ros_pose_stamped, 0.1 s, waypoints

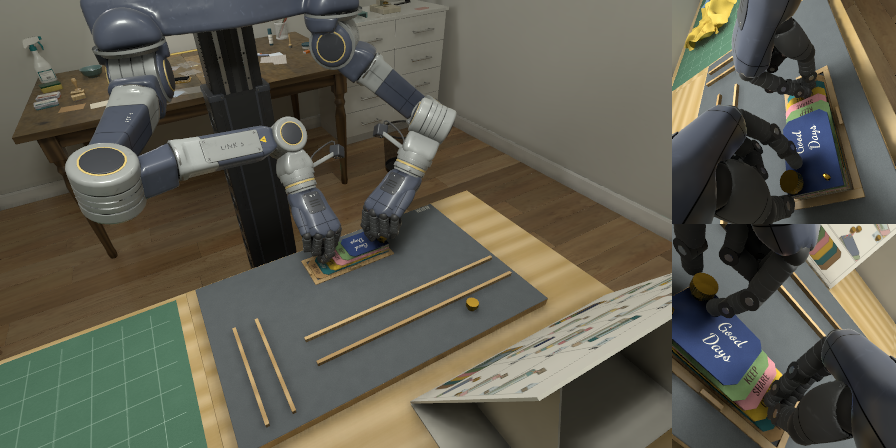R 411 3 45, 0 -10 -99, 99 14 -1, 0, tips 15 41 124, 23 48 125, 6 49 125, -10 43 58, -22 40 53. L 434 123 64, 0 -1 -100, -27 96 -1, 8, tips 4 -30 125, 27 -62 126, 7 -45 69, -10 -41 62, -22 -41 56. Base. Camera 955 -198 571, -73 31 -61, 44 90 -6
right_pose: {position: {x: 0.4106, y: 0.0031, z: 0.0452}, orientation: {x: 0.655, y: 0.754, z: -0.037, w: 0.035}}
right_gripper: {position: 0.0000}
right_thumb: {thumb_x: 0.0150, thumb_y: 0.0406, thumb_z: 0.1241}
right_index: {index_x: 0.0234, index_y: 0.0480, index_z: 0.1249}
right_middle: {middle_x: 0.0063, middle_y: 0.0492, middle_z: 0.1246}
right_ring: {ring_x: -0.0102, ring_y: 0.0426, ring_z: 0.0578}
right_little: {little_x: -0.0219, little_y: 0.0405, little_z: 0.0529}
left_pose: {position: {x: 0.4340, y: 0.1226, z: 0.0640}, orientation: {x: -0.139, y: 0.990, z: -0.004, w: 0.000}}
left_gripper: {position: 0.0080}
left_thumb: {thumb_x: 0.0039, thumb_y: -0.0302, thumb_z: 0.1245}
left_index: {index_x: 0.0268, index_y: -0.0616, index_z: 0.1258}
left_middle: {middle_x: 0.0068, middle_y: -0.0448, middle_z: 0.0695}
left_ring: {ring_x: -0.0098, ring_y: -0.0412, ring_z: 0.0621}
left_little: {little_x: -0.0216, little_y: -0.0413, little_z: 0.0559}
base: {forward: 0.0000, left: 0.0000, turn_left: 0.000}

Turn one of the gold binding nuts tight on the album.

right_pose: {position: {x: 0.4091, y: 0.0022, z: 0.0390}, orientation: {x: 0.650, y: 0.758, z: -0.039, w: 0.032}}
right_thumb: {thumb_x: 0.0159, thumb_y: 0.0470, thumb_z: 0.1221}
right_index: {index_x: 0.0227, index_y: 0.0469, index_z: 0.1237}
right_middle: {middle_x: 0.0060, middle_y: 0.0471, middle_z: 0.1236}
right_ring: {ring_x: -0.0103, ring_y: 0.0427, ring_z: 0.0575}
right_little: {little_x: -0.0216, little_y: 0.0405, little_z: 0.0530}
left_pose: {position: {x: 0.4344, y: 0.1227, z: 0.0645}, orientation: {x: -0.143, y: 0.990, z: 0.000, w: -0.001}}
left_gripper: {position: 0.0146}
left_thumb: {thumb_x: 0.0169, thumb_y: -0.0253, thumb_z: 0.1245}
left_index: {index_x: 0.0148, index_y: -0.0656, index_z: 0.1258}
left_middle: {middle_x: 0.0067, middle_y: -0.0449, middle_z: 0.0682}
left_ring: {ring_x: -0.0098, ring_y: -0.0412, ring_z: 0.0623}
left_little: {little_x: -0.0209, little_y: -0.0414, little_z: 0.0551}
base: {forward: 0.0004, left: 0.0002, turn_left: 0.000}
